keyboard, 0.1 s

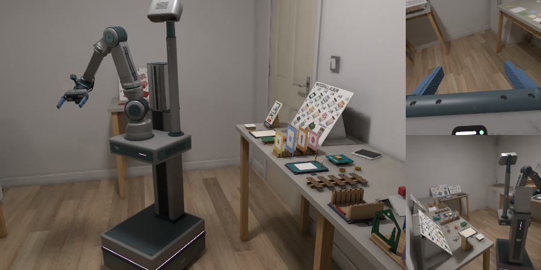R -693 340 1709, -10 38 -92, -99 4 13, 110. Base. Camera 564, -1 29 96, 100 3 0

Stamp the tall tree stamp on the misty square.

B 9 0 2.5
